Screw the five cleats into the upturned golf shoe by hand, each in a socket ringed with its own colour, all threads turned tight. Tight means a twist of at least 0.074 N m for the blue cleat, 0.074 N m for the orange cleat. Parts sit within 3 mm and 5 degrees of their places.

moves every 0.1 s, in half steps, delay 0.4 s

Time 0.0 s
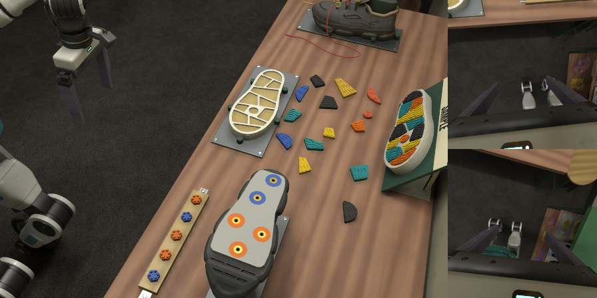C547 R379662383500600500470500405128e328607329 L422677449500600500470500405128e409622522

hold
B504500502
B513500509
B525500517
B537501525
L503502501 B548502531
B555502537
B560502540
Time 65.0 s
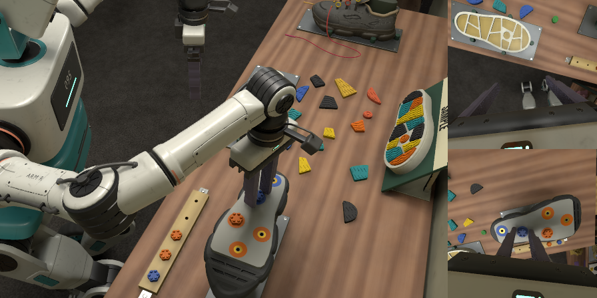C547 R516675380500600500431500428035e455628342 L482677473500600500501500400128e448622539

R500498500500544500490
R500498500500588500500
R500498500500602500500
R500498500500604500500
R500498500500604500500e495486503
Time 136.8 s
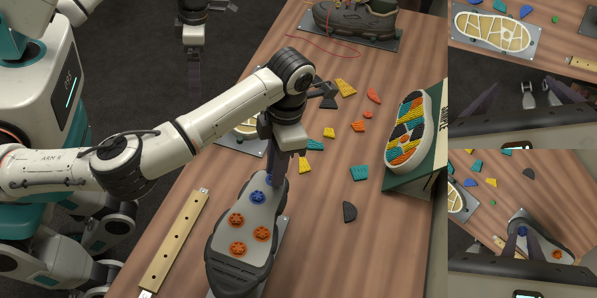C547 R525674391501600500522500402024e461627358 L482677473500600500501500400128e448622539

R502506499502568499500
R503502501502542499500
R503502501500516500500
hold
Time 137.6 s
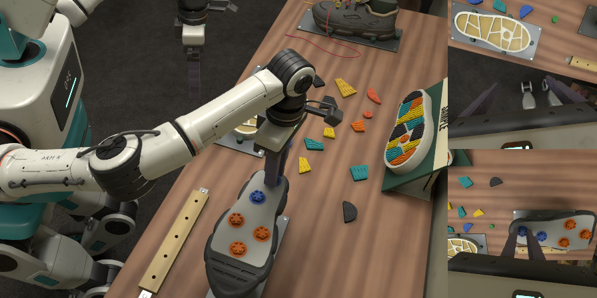C547 R525674391500600500448500415024e461627358 L482677473500600500501500400128e448622539

R502506499500600500500
R502506499500610500500
R502506499500614500500e493492497
R502506499500614500500
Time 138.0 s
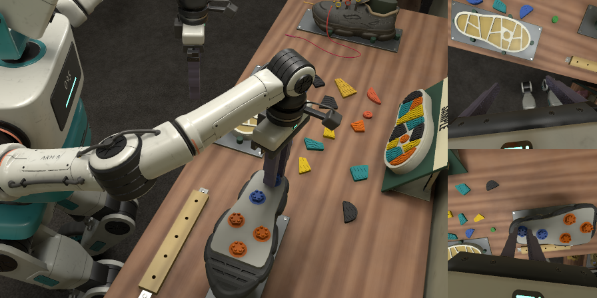C547 R525674391500600500435500424024e461627358 L482677473500600500501500400128e448622539

R500506500500614500500
R500506500500614500500
R500506500500614500500
R500506500500614500500
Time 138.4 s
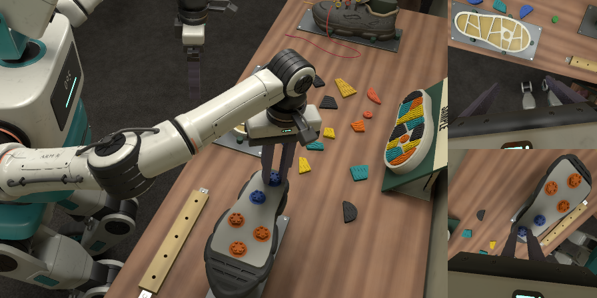C547 R525674391500600500400500494024e460625358 L482677473500600500501500400128e448622539

R500506500500614500500
R500504500500614500500e496490500
R500504500500614500500
R500504500499614498500
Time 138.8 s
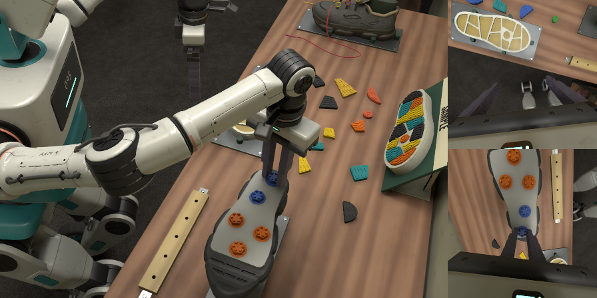C547 R525674391500600500431500572024e460624358 L482677473500600500501500400128e448622539

R500504500500614500500
R501504502500614500500
R501504502500614500500
R501504502500614500500e496490505
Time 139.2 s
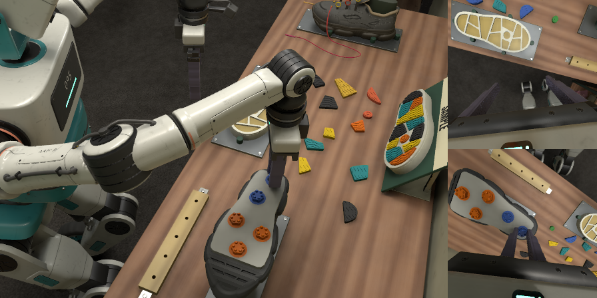C547 R525675391500600500499500600024e459622358 L482677473500600500501500400128e448622539

R501504502500612500500
R501504502500612500500
R501504502502614499500
R501504502502612499500
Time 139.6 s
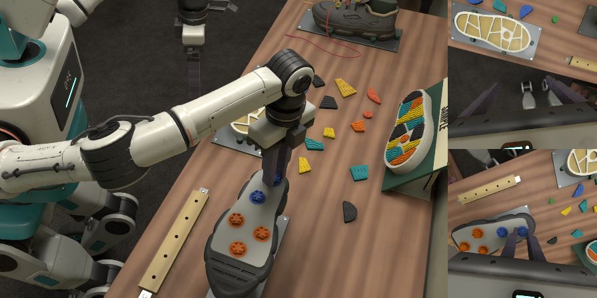C547 R525675391501600500583500557024e458621358 L482677473500600500501500400128e448622539

R501504502502602499511e496488505
R501504502500566500500
R501502502500526500500
R501502502500504500500
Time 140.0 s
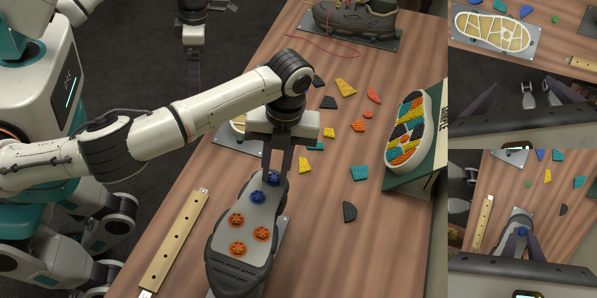C547 R525675391501600499597499474024e458619359 L482677473500600500501500400128e448622539

R501502502500488500500
R500500500500450500500
R500500500500410500500
R500500500500390500500
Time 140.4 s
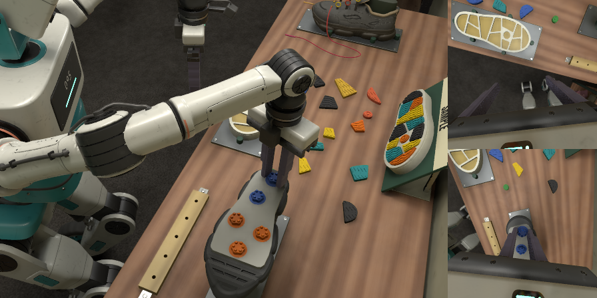C547 R525675391500600500572499430035e457617360 L482677473500600500501500400128e448622539

R500500500500384500500
R500500500500384500500
R500500500500384500500
R500498500500382500500
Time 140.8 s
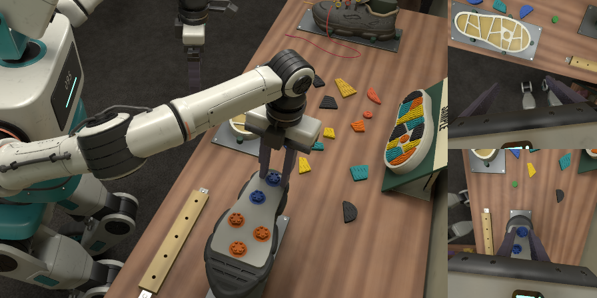C547 R525675391500600500592500461035e458618360 L482677473500600500501500400128e448622539

R500500500499382498500
R500502500499384498500e503502498
R500500500498384501500
R500498500498384501500
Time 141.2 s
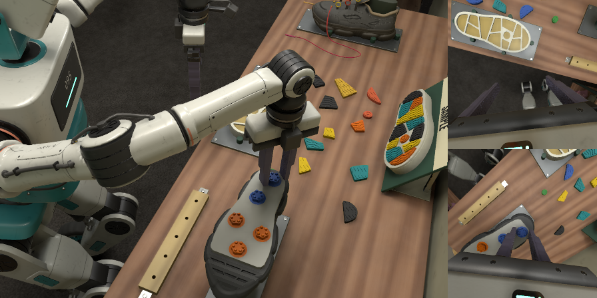C547 R525675391500600500588500547035e459621359 L482677473500600500501500400128e448622539

R500500500500384500500
R500500500500384500500
R502500499500384500500
R500500500500384500500
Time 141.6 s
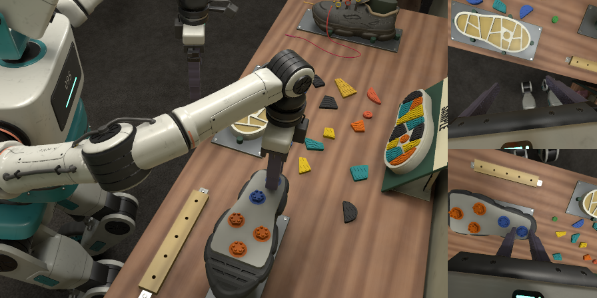C547 R525675391501600500530500595035e459622358 L482677473500600500501500400128e448622539

R499500498500384500500
R500500500498382501500
R500500500498382501500
R500500500500384500500e500500500
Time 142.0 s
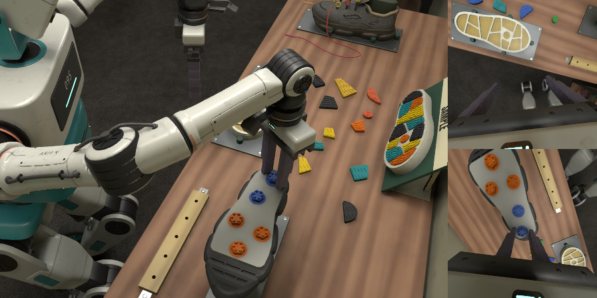C547 R525675391500600500436500577035e460624358 L482677473500600500501500400128e448622539

R500500500500384500500
R500500500500384500500
R500500500498384501500
R500500500498384501500
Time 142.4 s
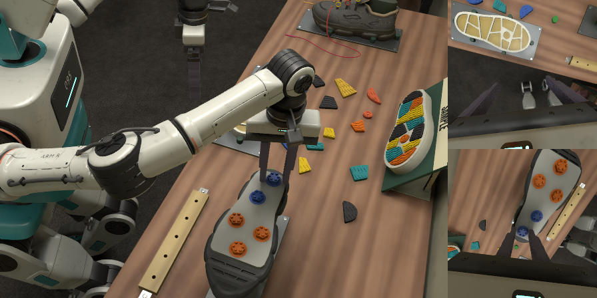C547 R525675391500600500400500509035e461626358 L482677473500600500501500400128e448622539

R500500500500382500500
R500500500500382500500
R500500500500392500481
R500500500500434500500
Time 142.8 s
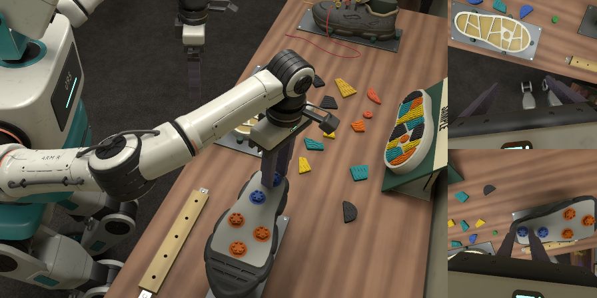C547 R525675391500600500438500421035e461627357 L482677473500600500501500400128e448622539

R500500500500476500500
hold
hold
hold
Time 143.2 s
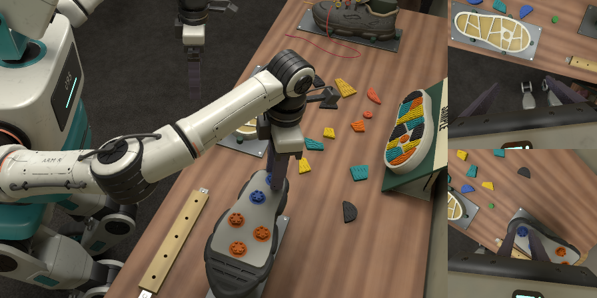C547 R525675391500600500521500402035e461628357 L482677473500600500501500400128e448622539

hold
hold
R500500500500550500500
R500500500500600500500e498490501
R501500502500616500500
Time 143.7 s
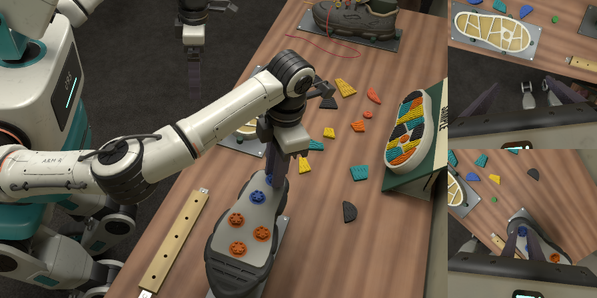C547 R525675391500600500531500405024e461628357 L482677473500600500501500400128e448622539

R501500502500616500500
R501500502500616500500
R501500502502616499500
R501500502502616499500
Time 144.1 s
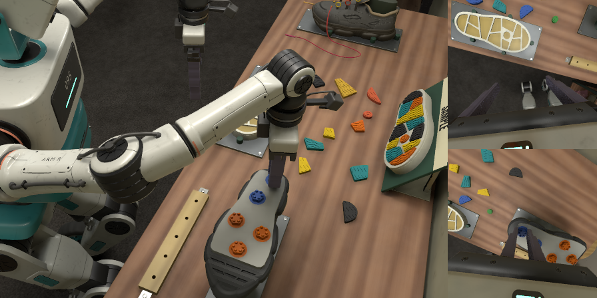C547 R525675391500600500483500401024e461627357 L482677473500600500501500400128e448622539

R501500502502616499500
R501500502500618500500e494490501
R501500502502618499500
R502500503502616499500
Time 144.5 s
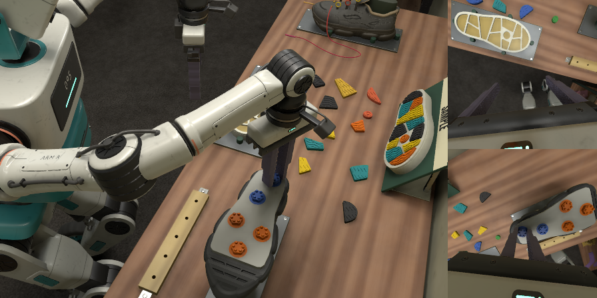C547 R525675391500600500413500451024e461626357 L482677473500600500501500400128e448622539

R502500503502616499500
R502500503501616497500
R502500503501616497500
R503500501502616499500
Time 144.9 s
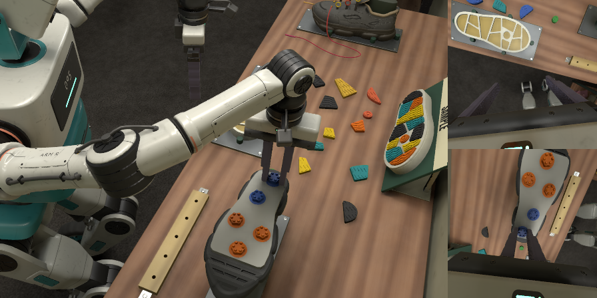C547 R525675391500600500407500538024e460625358 L482677473500600500501500400128e448622539

R503500501502616499500e495488503
R503500501499618498500
R503500501499618498500
R503500501501616497500
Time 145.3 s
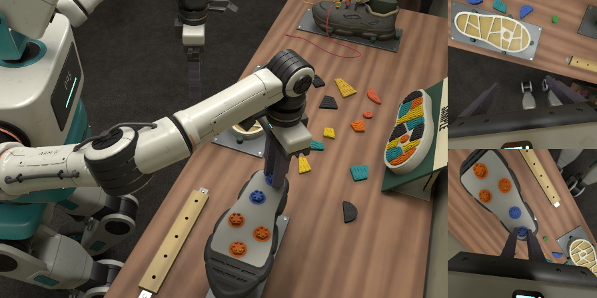C547 R525675391500600500471500596024e460624358 L482677473500600500501500400128e448622539

R503500501501616497500
R503500501500616500500
R503500501500616500500
R503500501499616498500
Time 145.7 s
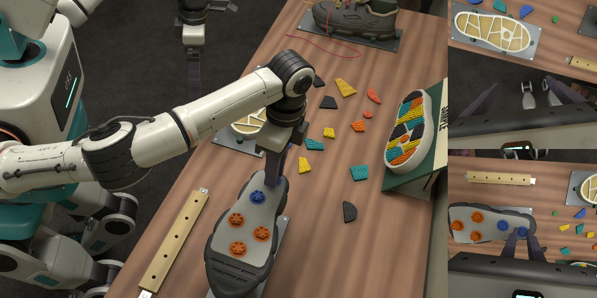C547 R525675391500600500556500583024e459622359 L482677473500600500501500400128e448622539

R503500501501616497500
R503500501502616499500e493484504
R500500500500606500511
R500500500499566498500
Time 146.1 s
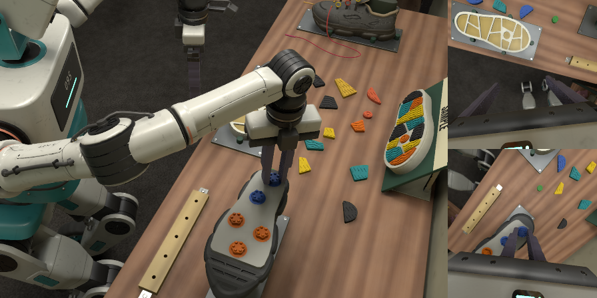C547 R525675391500600500600500509024e458620359 L482677473500600500501500400128e448622539

R501500502500524500500
R501500502500504500500
R500500500499490498500
R499500498500450500500
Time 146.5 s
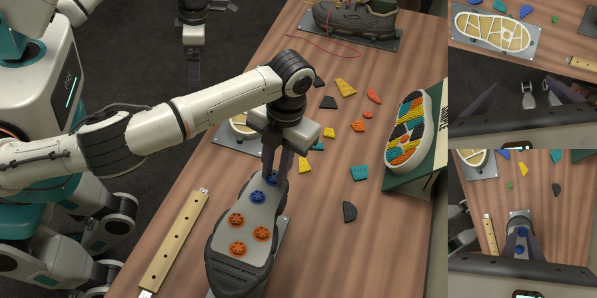C547 R525675391500600500575500434024e457617361 L482677473500600500501500400128e448622539

R500500500500408500500
R502502499500390500500
R502500499500384500500
R499500498500384500500
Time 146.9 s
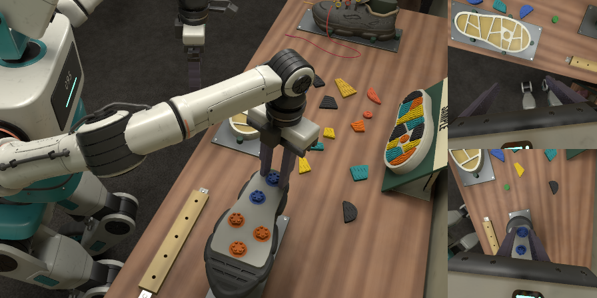C547 R525675391500600499574499433035e457617361 L482677473500600500501500400128e448622539

R500500500500384500500
R500500500499384498500
R500500500499384498500
R500500500498382501500
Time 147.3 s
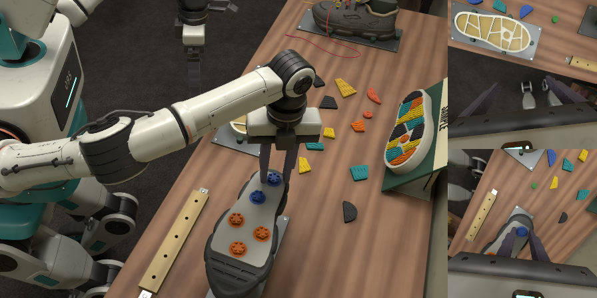C547 R525675391500600500600500504035e458620359 L482677473500600500501500400128e448622539

R500500500498382501500
R500500500500384500500
R500500500500384500500e501502497
R500502500500384500500
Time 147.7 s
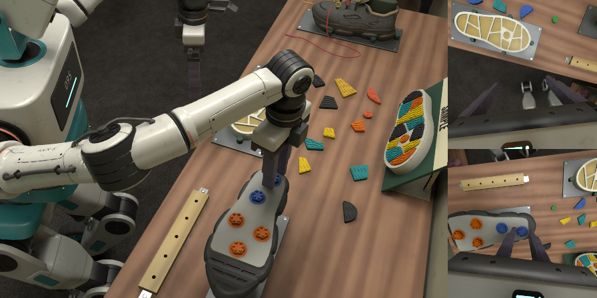C547 R525675391501600500551500586035e459622358 L482677473500600500501500400128e448622539

R500500500500384500500
R500500500500384500500
R500500500500384500500
R500500500498382501500
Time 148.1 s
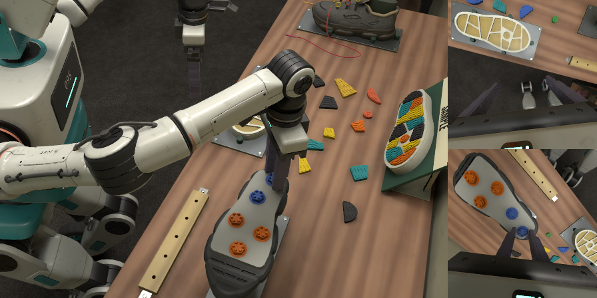C547 R525675391500600500475500597035e460623358 L482677473500600500501500400128e448622539

R500500500498382501500
R500500500500384500500
R500500500500384500500
R500500500500384500500
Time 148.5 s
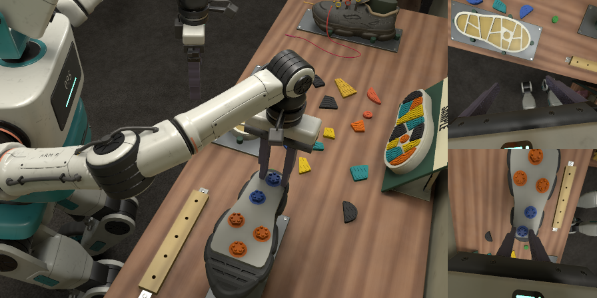C547 R525675391500600500409500542035e460625357 L482677473500600500501500400128e448622539

R500500500500384500500e500500500
R500500500498384501500
R500500500498384501500
R500502500500382500500
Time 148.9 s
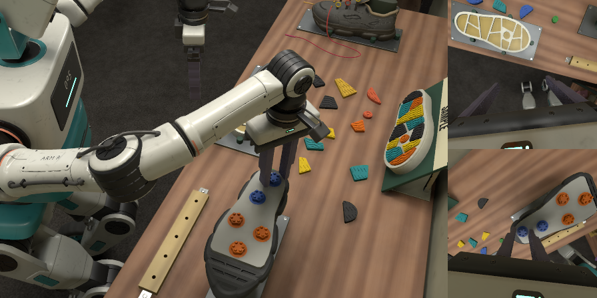C547 R525675391500600500411500455035e461627357 L482677473500600500501500400128e448622539

R500500500500390500481
R500500500500434500500
R501500502500478500500
R500500500
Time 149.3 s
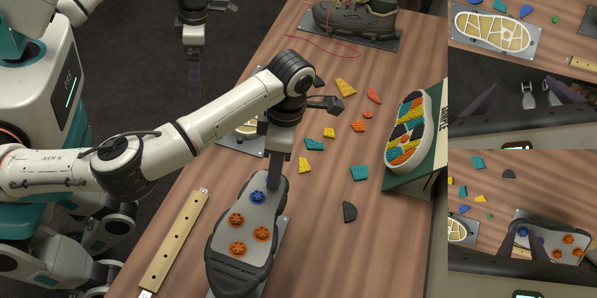C547 R525675391500600500489500401035e461627358 L482677473500600500501500400128e448622539

hold
hold
hold
hold
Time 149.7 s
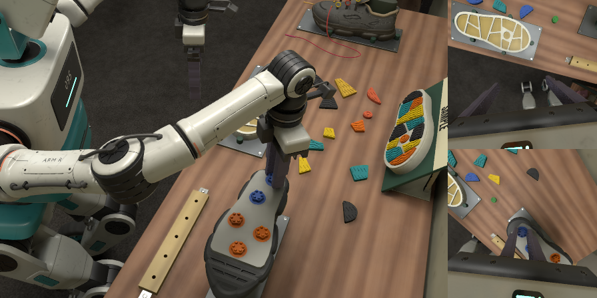C547 R525675391500600500530500405024e461628357 L482677473500600500501500400128e448622539

R500500500500548500500
R500498500500598500500
R498498501500616500500
R498498501500616500500
R499498503500616500500e494490501
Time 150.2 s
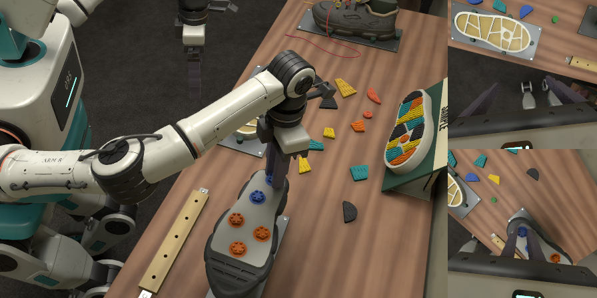C547 R525675391500600500525500403024e461628357 L482677473500600500501500400128e448622539

R499498503500616500500
R499498503502616499500
R499500503502616499500
R499500503502616499500
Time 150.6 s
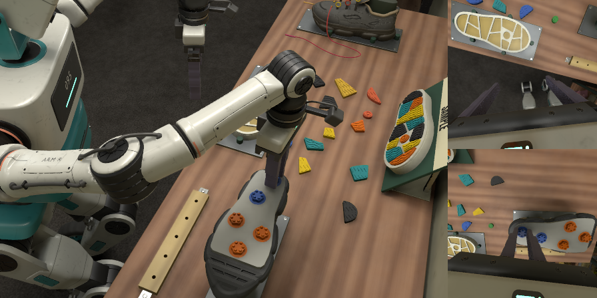C547 R525675391500600500442500418024e461628357 L482677473500600500501500400128e448622539

R502500503500616500500
R502500503500616500500
R502500503501616497500e496486500
R502500503501616497500
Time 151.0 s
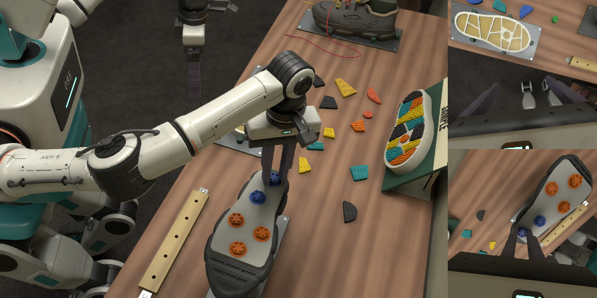C547 R525675391500600500400500494024e460626357 L482677473500600500501500400128e448622539

R502500503502618499500
R504500502502618499500
R504500502501616497500
R504500502499616498500
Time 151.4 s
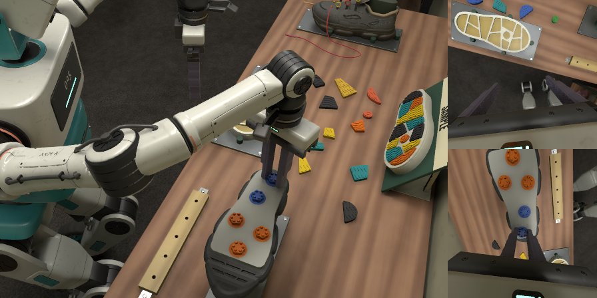C547 R525675391500600499432500573024e460624358 L482677473500600500501500400128e448622539

R504500502501616497500
R503500501501616497500
R503500501501616497500e496484505
R503500501500618500500
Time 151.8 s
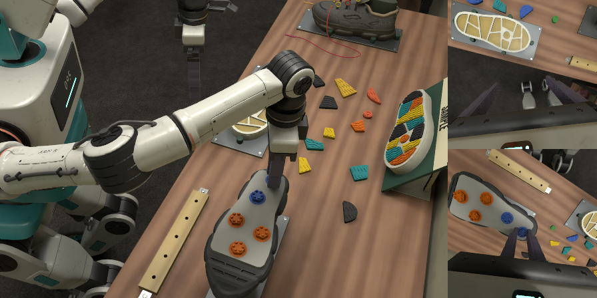C547 R525675391500600500514500599024e459623358 L482677473500600500501500400128e448622539

R503500501500618500500
R503500501499616498500
R502500499499616498500
R502500499502614499500
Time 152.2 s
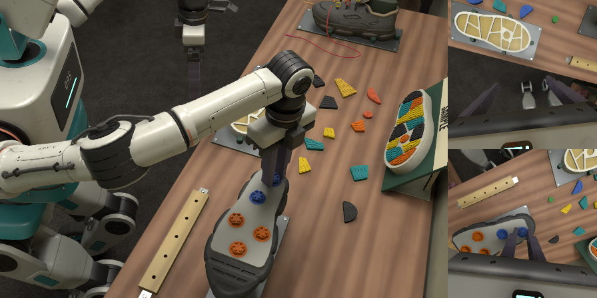C547 R525675391500600500580500561024e458621358 L482677473500600500501500400128e448622539

R502500499500604500511
R500500500500566500500
R500500500499526498500
R500500500499504498500
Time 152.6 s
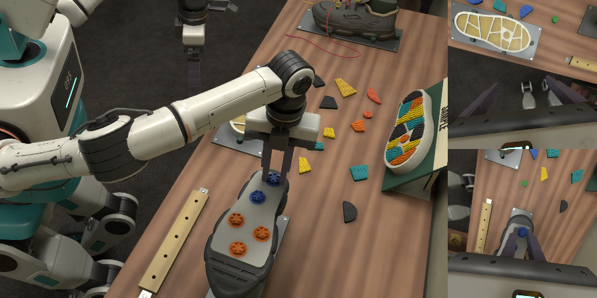C547 R525675391500600500594500465024e458619360 L482677473500600500501500400128e448622539

R500500500500490500500
R500500500500452500500
R500500500500412500500
R500500500500394500500
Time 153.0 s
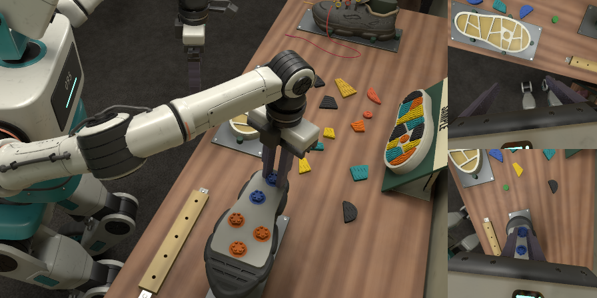C547 R525675391500600500572499431032e457618360 L482677473500600500501500400128e448622539

R502500499500392500500
R499500498498390501500
R500500500498388501500e500504500
R500500500500390500500
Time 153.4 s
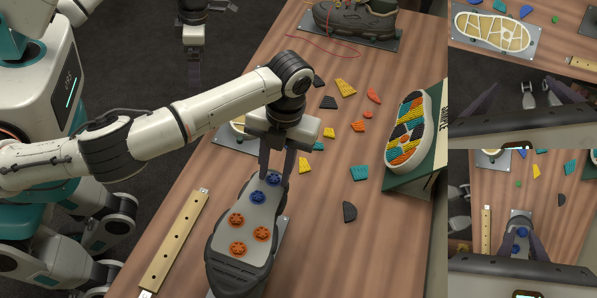C547 R525675391500600500592500460035e458619359 L482677473500600500501500400128e448622539

R500500500500390500500
R500500500500388500500
R500500500500388500500
R500500500500390500500
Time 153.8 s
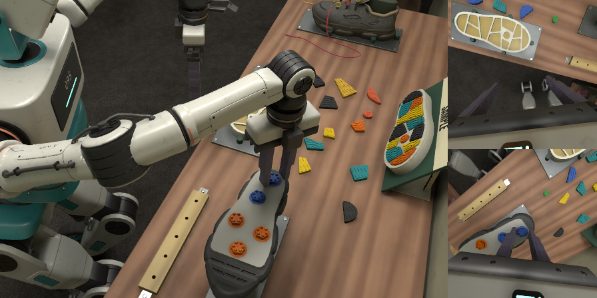C547 R525675391500600500586500551035e459621359 L482677473500600500501500400128e448622539

R500500500500390500500
R500500500500390500500
R500500500500390500500
R500500500500388500500
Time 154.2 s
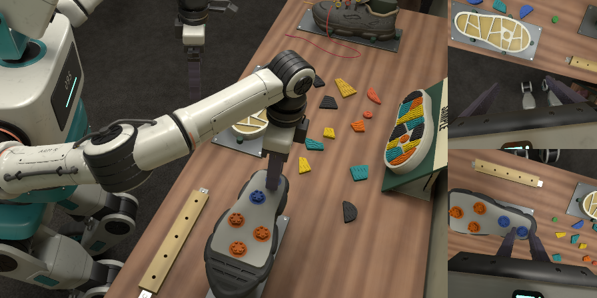C547 R525675391500600500529500596035e459623358 L482677473500600500501500400128e448622539

R500500500500388500500e499500498
R500502500500390500500
R500500500500390500500
R500500500500390500500
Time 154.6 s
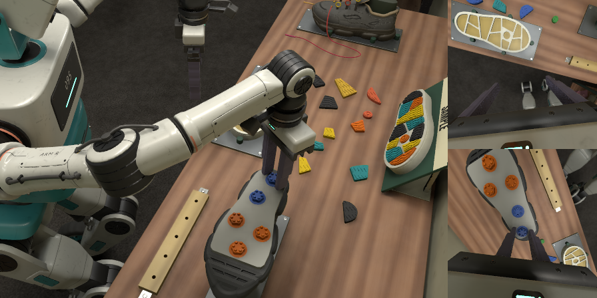C547 R525675391500600500439500579035e460625358 L482677473500600500501500400128e448622539

R500500500500390500500
R500500500497388499500
R500500500499396498481
R500500500500436500500
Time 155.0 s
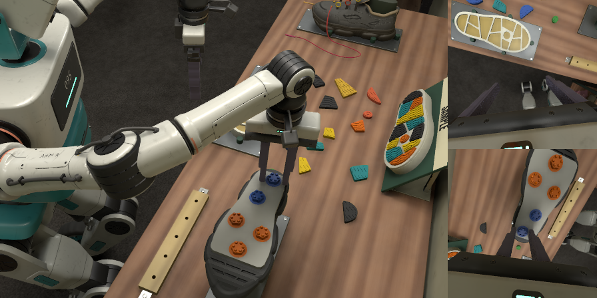C547 R525675391500600500401500517035e460625357 L482677473500600500501500400128e448622539

hold
hold
R501500502500500500500
hold
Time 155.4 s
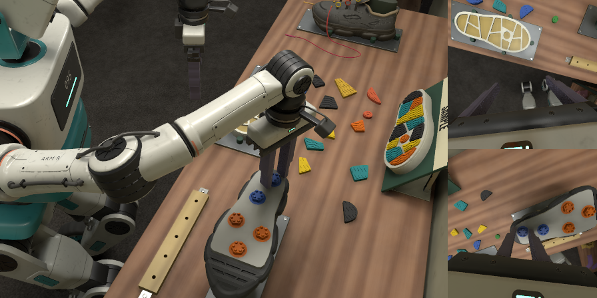C547 R525675391501600500424501434035e461627357 L482677473500600500501500400128e448622539

hold
R501500502500500500490
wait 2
R501500502500544500500
R501500502500590500500
R501500502500604500500
R501500502502606499500e496490500
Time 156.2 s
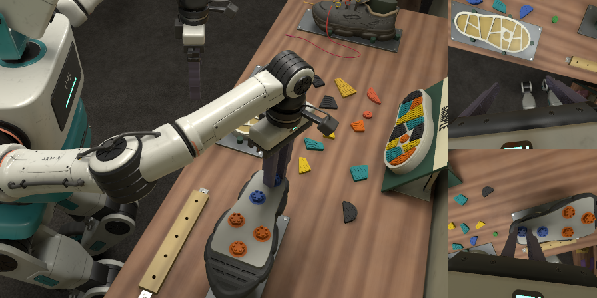C547 R525675391500600500427500431024e461627357 L482677473500600500501500400128e448622539

R501500502502606499500
R501500502502606499500
R502502503502606499500
R502502503502604499500
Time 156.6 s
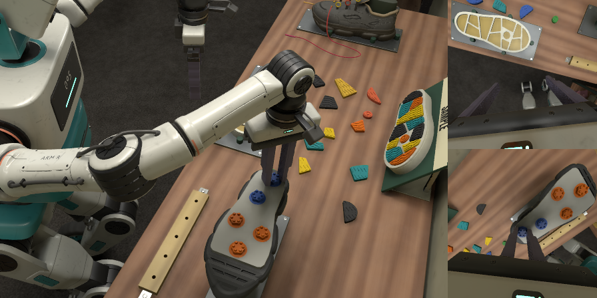C547 R525675391500600499403500477024e461627357 L482677473500600500501500400128e448622539

R502502503502604499500
R502502503502606499500
R503502501502606499500
R503502501502604499500e496488500
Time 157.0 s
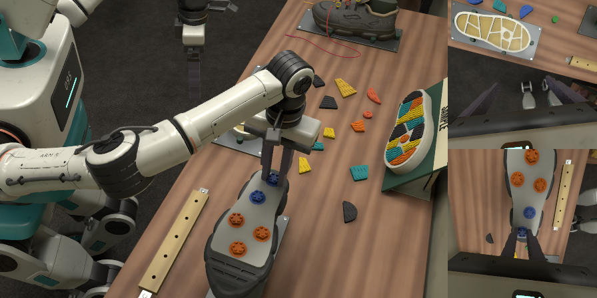C547 R525675391500600499416501555024e460625357 L482677473500600500501500400128e448622539

R503502501502604499500
R503502501501606497500
R503502501499606498500
R503502501502604499500
